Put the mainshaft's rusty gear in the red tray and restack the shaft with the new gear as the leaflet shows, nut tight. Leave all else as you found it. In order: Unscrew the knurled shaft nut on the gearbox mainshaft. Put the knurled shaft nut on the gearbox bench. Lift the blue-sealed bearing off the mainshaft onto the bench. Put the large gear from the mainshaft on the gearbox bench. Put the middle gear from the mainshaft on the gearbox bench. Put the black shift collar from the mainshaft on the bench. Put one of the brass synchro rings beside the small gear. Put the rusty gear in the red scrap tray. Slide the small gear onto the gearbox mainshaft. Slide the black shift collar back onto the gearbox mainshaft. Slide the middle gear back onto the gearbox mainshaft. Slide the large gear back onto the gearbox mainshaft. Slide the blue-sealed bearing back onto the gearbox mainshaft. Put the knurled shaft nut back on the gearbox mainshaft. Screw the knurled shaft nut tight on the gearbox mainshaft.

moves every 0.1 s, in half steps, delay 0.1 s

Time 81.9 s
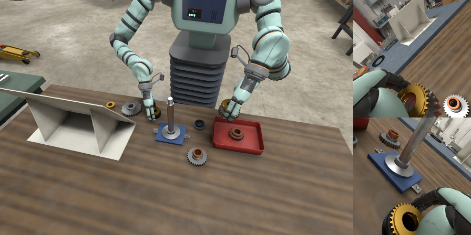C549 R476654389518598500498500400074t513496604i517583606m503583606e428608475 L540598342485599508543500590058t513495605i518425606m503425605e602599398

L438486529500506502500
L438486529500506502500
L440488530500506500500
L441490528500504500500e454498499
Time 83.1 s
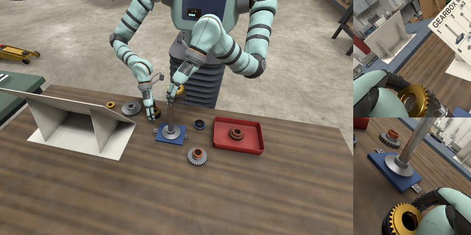C549 R476654389518598500499500400074t513496604i517583606m503583606e428608475 L499596358485599509551500586058t513495605i518425606m503425605e576594396

L485506510e501492494
L495500506e502494496
L502496504
hold
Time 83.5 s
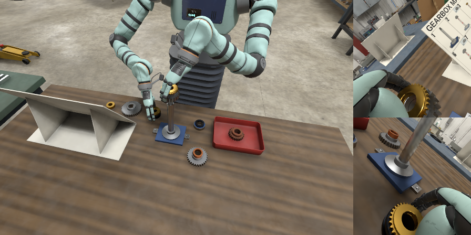C549 R476654389518598500499500400074t513496604i517583606m503583606e428608475 L497598360485598509552500586058t513495605i518425606m503425605e576594395

hold
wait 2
L504494500
R504496502 L506494501
hold
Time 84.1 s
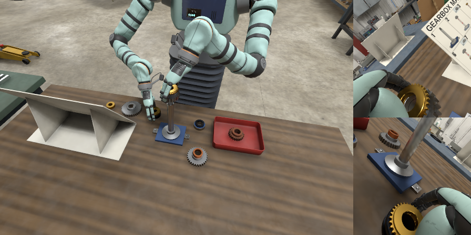C549 R476654389518598500499500400074t513496604i517583606m503583606e428608475 L497598359485598509552500586058t513495605i518425606m503425605e576594395

hold
hold
R502496500 L502504504
L500516504
L502524504
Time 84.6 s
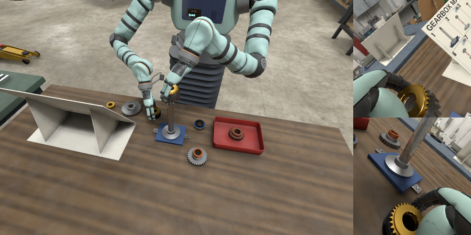C549 R476654389518598500499500400074t513496604i517583606m503583606e428608475 L497599360485598509552500586058t513495605i518425606m503425605e577594396

L504526502
L504530502
L502536502502500502500
L504534500505500509500
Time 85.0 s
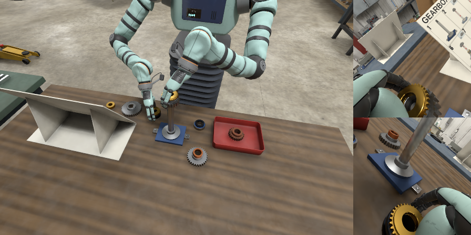C549 R476654389518598500499500400074t513496604i517583606m503583606e428608475 L497607360485598509552500586058t513495605i518425606m503425605e579599398

L506530501510500517500
L506526501515500524500
L506524501515500528500
L506532501512500521500
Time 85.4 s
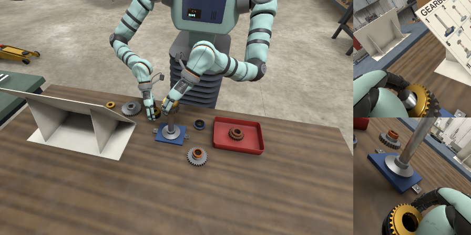C549 R476654389518598500499500400074t513496604i517583606m503583606e428608475 L497615360471594518552500586058t512495605i518425606m503425605e584605402

L504546500507500511500
L502564502504500504500
L502576502
L502576502
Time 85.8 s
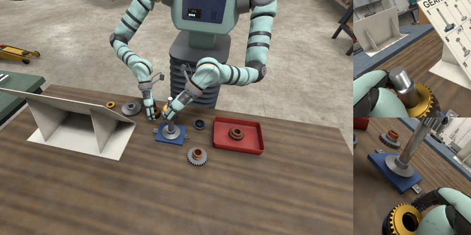C549 R476654389518598500498500400074t513496604i517583606m503583606e428608475 L497627360464591522552500585058t511495605i518425606m503425605e586610407

L504568502
L504552502
L502538502
L502526502
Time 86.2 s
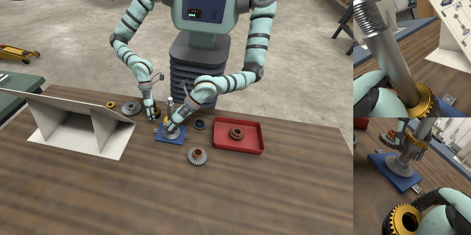C549 R476654389518598500498500400074t513496604i517583606m503583606e428608475 L497642360464591522552500585058t512495605i518425606m503425605e586613411

L502516502
L502508502
hold
hold
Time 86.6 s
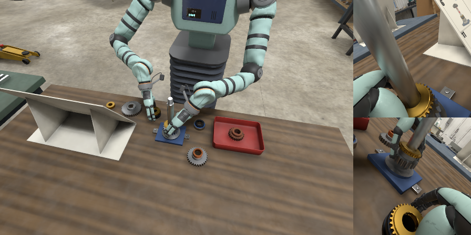C549 R476654389518598500499500400074t513496604i517583606m503583606e428608475 L497645360464591522552500585058t512495605i518425606m503425605e586613412

Rt500504500i500498499m500498499 L502498502t503474497i500516500m500510499
Rt500509500i500493499m500493499 Lt501491500i500505500m500504500
Rt500513500i500489500m500489500 Lt500501500i500499500m500499500
Rt500513500i500487500m500488500 Lt500501500i500499500m500499500
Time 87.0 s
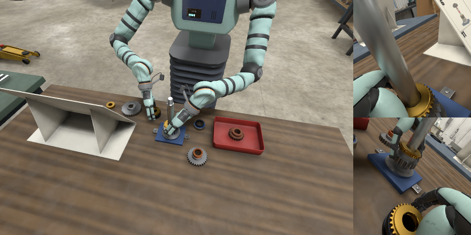C549 R476654389518598500499500400068t513500604i517580605m503580605e428608475 L497646360464591522552500585059t512496605i518425606m503424605e586613412

Rt500508500i500487500m500488500 Lt500502500i500499500m500499500
Ri500497500m501500500 Lt500502500i500498500m500498500
Rt501519498i500490499m500498499 Lt500506500i500495500m500495500
Rt502532494i500482498m500494498 Lt500510499i500491499m500489500
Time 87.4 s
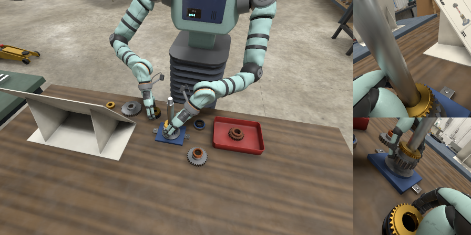C549 R476654389518598500498500400053t513506604i518572605m503571605e428608475 L497646360464591522552500585067t512500605i518421606m503421605e586613412

Rt503535492i499479497m500491498 Lt501510498i500490498m500489500
Rt503535492i499476496m501489498 Li500493499m500493500
hold
Lt500502500
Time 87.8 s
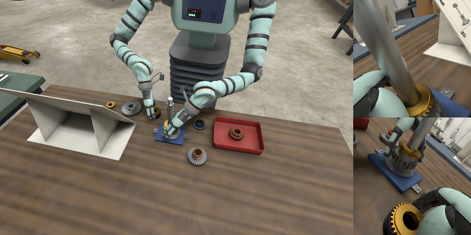C549 R476654389518598500499500400051t512508604i518572605m503571605e428608475 L497646360464591522552500586081t513510603i518410604m503411605e586613412

hold
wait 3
L504496500
R502494502 L517490492
R502492502 L532484481
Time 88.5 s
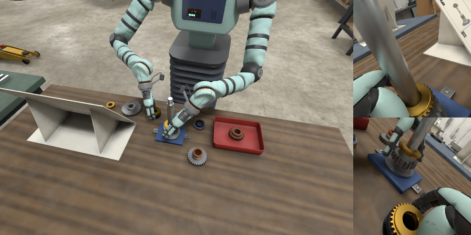C549 R476654389518598500499500400051t512508604i518572605m503571605e428608475 L499645359464591522552500586081t513511603i518411604m503411605e587613411

R502488500 L552476472498500498500
R502482500 L567468461495500493500
R504472502 L570466450493500489500
R502460502 L565466441492500485500
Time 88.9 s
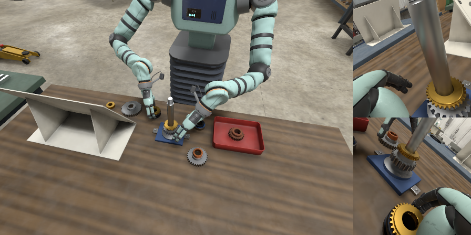C549 R476651389518598500499500400051t512508605i518572605m503571605e427607474 L511639350468593519552500586081t513511603i518411604m503411605e595610407

R500442502 L560480436490500483500
R502430500t504535491 L556496432490500483500
R504428498 L552512433490500485500
R504428498 L545524443491500487500
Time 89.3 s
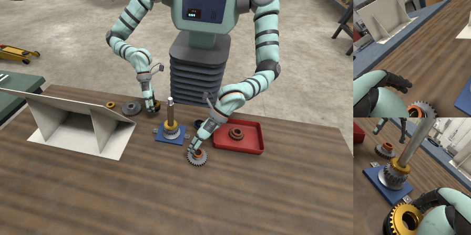C549 R476638389518598500498500400051t512508604i518572605m503571605e424603471 L524639335480597512552500585081t513511603i518411604m503411605e598603401

R504424496 L535524458493498489500
R504426496 L523516472
R505426494 L511506489
R509428491 L504500500498500500500
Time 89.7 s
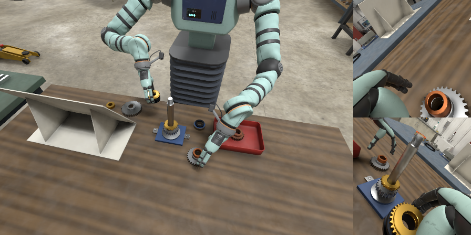C549 R477623387518598500498500400051t513508604i518572605m503571605e421597465 L529643327485598510551500586081t513511603i518411604m503411605e597601399

R512428487
R512428485
R516430482
R519434478
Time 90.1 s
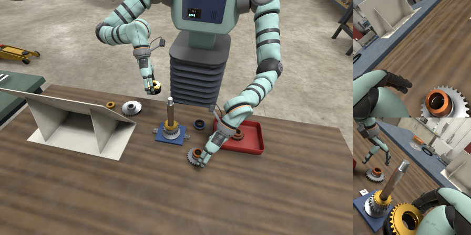C549 R480608384518598500498500400051t513508604i518572605m503571605e421589456 L529644327485598509552500586081t513511603i518411604m503411605e597601399

R521438472
R526444465
R533454457
R535466454
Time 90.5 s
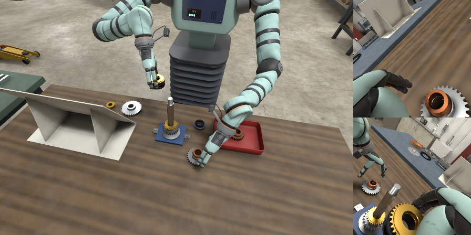C549 R485597375518598500499500400051t513508604i518572605m503571605e425581444 L529644327485598509552500586081t513511603i518411604m503411605e597601399

R538478450
R538488450t505535491
R535494454e547504461
R531498461
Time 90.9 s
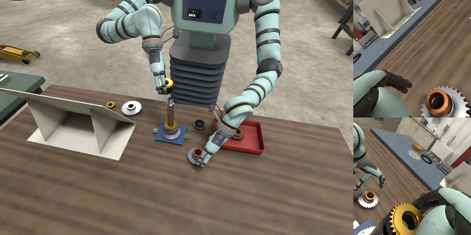C549 R493595364517598500499501400051t514508605i518572605m503570605e434579434 L529644327485598509552500586081t513511603i518411604m503411605e597601399

R521504474 L500494502
R512506487 L500494502
R504502496
hold
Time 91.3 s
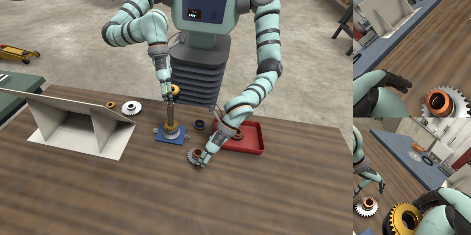C549 R497597359518598500499500400051t515508605i518572605m503570605e438580431 L529643327485598509552500586081t513511603i518411604m503411605e597601399

hold
hold
Rt502535491m500490499
hold
L498496504
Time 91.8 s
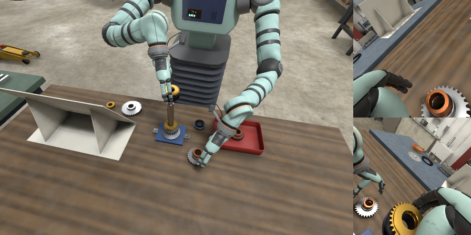C549 R497597359518598500499500400051t514508605i518572605m503570605e438581431 L529643327485598509552500586081t513511603i518411604m503411605e597601399

R498494504
hold
hold
hold
R502506504 L489506511
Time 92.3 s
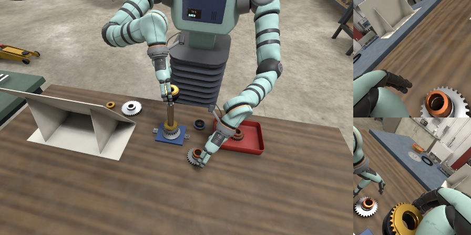C549 R496597360518598500498500400051t514508605i518572605m503570605e438581431 L529643327485598509552500586081t513511603i518411604m503411605e597601399

R500518504 L476516519
R498524504t501535491 L473528521
R500526504 L478538518
R500532502 L487536511
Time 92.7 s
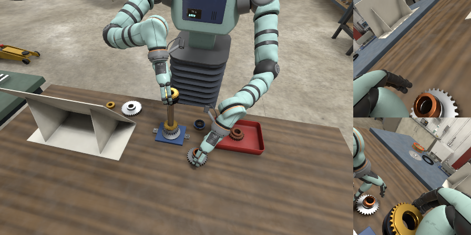C549 R496602360518598500499500400051t513508605i518572605m503570605e438584433 L524649330485598509552500586081t513511603i518411604m503411605e593604401

R500536502 L495528506
R500536504499502490500 L502514502
R498532504498500478500 L502502502
R496526504499500470500
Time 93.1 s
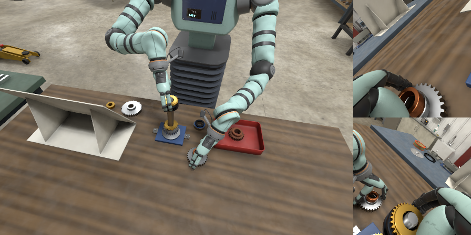C549 R496611360523597500498500400051t512508604i518572605m503571606e438591438 L523655331485598509552500586081t513511603i518411604m503411605e592605402

R496524502500500468500
R496534502498500478500
R498548502499500488500
R500558502
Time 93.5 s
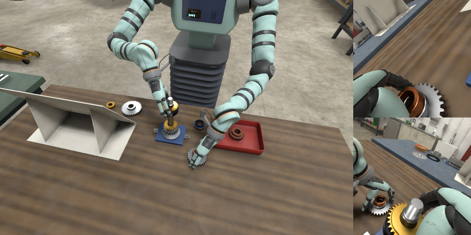C549 R496619360541591499498500400051t512508604i518572605m503571605e437598444 L523655331485598509552500586081t513511603i518411604m503411605e592605402

R500562502
R500552502
R500540504
R500528504
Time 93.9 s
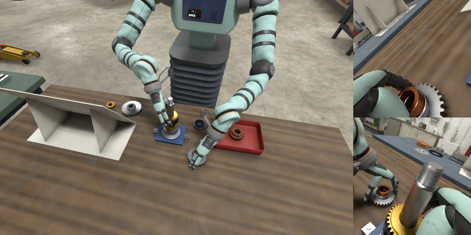C549 R496632360542591500498500400051t512508604i518572605m503571605e440603447 L523655331485598509552500586081t513511603i518411604m503411605e592605402

R500518502t504534491m501489498
R500508502
hold
hold
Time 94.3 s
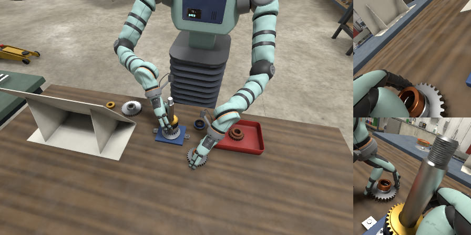C549 R496636360542591499498500400051t513508604i518572605m503570605e441604448 L523655331485598509552500586081t513511603i518411604m503411605e592605402

Rt502518498i499487499m501495500 Lt500495501i500508501m500506500
Rt499500500i499500500m500499500 Lt500489501i500514501m500511500
Rt500499500i500501500m500501500 Lt500488501i500513501m500512500
Rt500499500i500502500m500502500 Lt500498500i500501500m500499500
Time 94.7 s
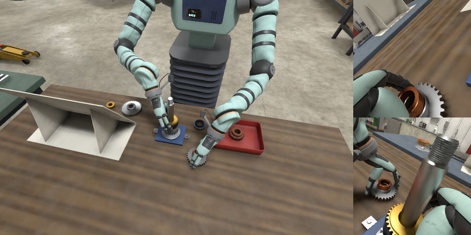C549 R496636360542591499498500400053t513506604i518573605m503571605e441604448 L523655331485598509552500586076t513506604i518417605m503417605e592605402

Rt500499500i500502500m500502500 Lt500486503i499507502m500501501
Rt500498500i500502500m500503500 Lt501474502i499516502m500505501
Rt500492499i500508500m500508500 Lt502466500i499523501m500510500
Rt500489500i500511500m500512500
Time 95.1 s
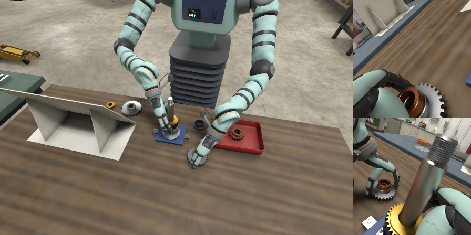C549 R496636360542591499498500400058t513504604i518576605m503574605e440604448 L523654331485598509552500586075t513504605i518417605m503417605e592605402

Rt500492500i500508500m500508500 Li500523501m500511500
Rt500497500i500501500m500503500 Lt501467499m500510500
R494494501i500497500
R477488503 L500494502
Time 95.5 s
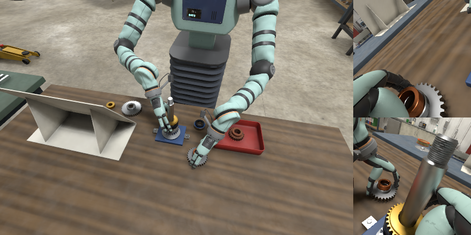C549 R496636360542591499498500400076t513495604i518584606m503583605e440603448 L523655331485598509552500586074t513504605i518417605m504417605e592605402

R459482503 L500490502
R443476504500500502500 L500486502
R434464511499500506500 L500474502
R433448521501500508500 L500460502
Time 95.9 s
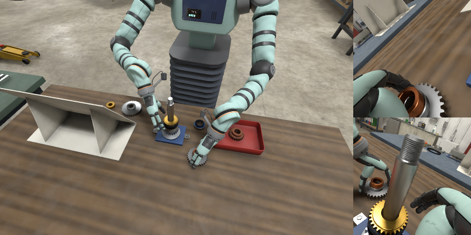C549 R485632360541591499498500400075t513496604i518583605m503583605e433599451 L523654331485598509551500586074t512503605i518417605m504417605e592604401

R440434530501500510500 L500452504
R448424536501500512500 L502444504
R453422543500500514500 L502440502t503468499i499523501
R454428547500500516500 L500442502
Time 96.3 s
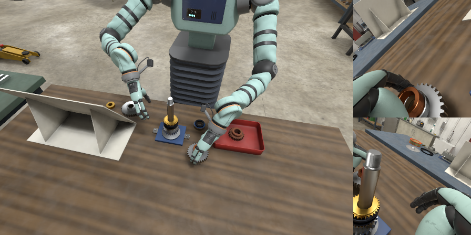C549 R472618366533594499498500400075t513496604i518583605m503583605e421590455 L523644331485598509552500586074t512503605i518417605m504417605e594603400

R454442549502500516500 L500446504
R454462551502500514500 L499444506
R452490551501500512500 L499444506
R452516553500498514500 L497444506
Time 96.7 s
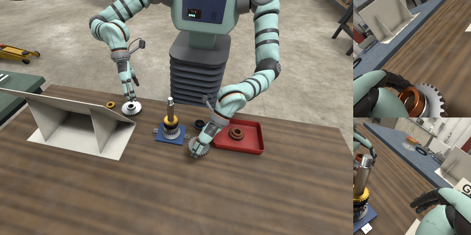C549 R462608376523597499498500400075t513496604i518583605m503583605e414583461 L523634332485598509551500586074t512503605i518417605m503417605e595601398

R452538553502498516500 L497446508
R454556551502500516500e492518557 L495446508
R458570548502500514500 L495446508
R463578542500500514500 L495446511
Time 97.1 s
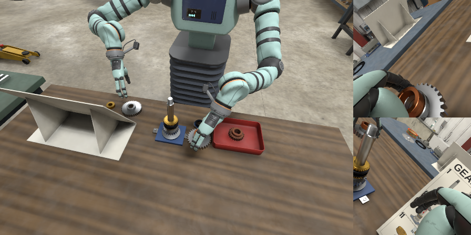C549 R450618388511599500498500400075t513496604i518583605m503583605e410585478 L521622333485598509552500586074t512503605i518417605m503417605e595597395

R465578538500500514500 L492446513
R470570535501500512500 L490446513
R479556528501500508500 L490448515
R488538519500500504500 L488448517
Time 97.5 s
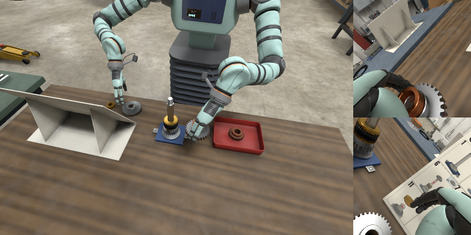C549 R443634395502600500498500400075t513496604i518583605m503583605e411588486 L520613335485598509552500586074t512503605i518417605m503417605e594594394

R493520511 L486452519
R497506506500500502500 L483454522
L481456526
L479460528
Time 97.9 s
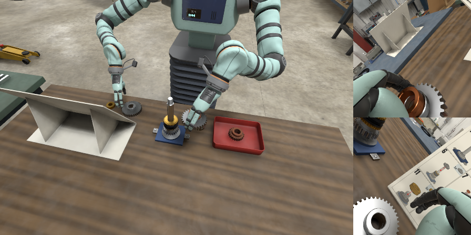C549 R440640397500600500499500400075t513496604i518583605m503583605e411590489 L515603339485598509551500586074t512503605i518417605m503417605e591590391

L477464530
L474470533
L472474535
L472482537
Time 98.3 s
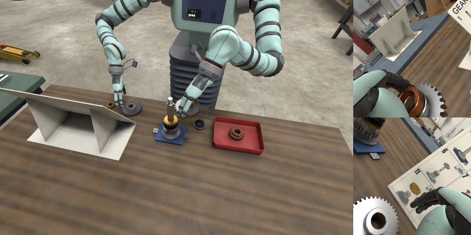C549 R440640397500600500499500400075t513496604i518583605m503583605e411590489 L509597346485598509551500586074t512503605i518417605m503417605e587588390

L470486537
L470490537
L470492537
L472496537
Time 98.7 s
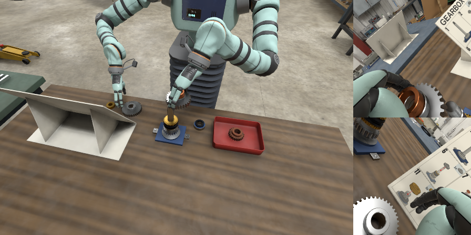C549 R440640397500600500499500400075t513496604i518583605m503583605e411590489 L503596353485598509551500586074t512503605i518417605m503417605e584588391

L476500532
L485504523
L492502513
hold
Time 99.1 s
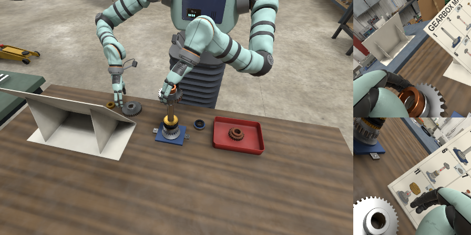C549 R440640397500600500499500400075t513496604i518583605m503583605e411590489 L497598359485598509551500586074t513503605i518417605m503417605e580590392

L504494504
hold
hold
hold
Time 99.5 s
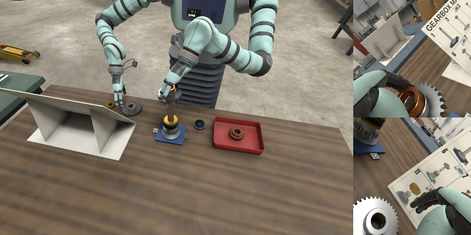C549 R440640397500600500499500400075t513496604i518583605m503583605e411590489 L497598360485598509552500586074t513503605i518417605m503417605e580590392

hold
R504496502 L506492501
hold
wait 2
R520504500t500506500i500495500m501495500 L502504502
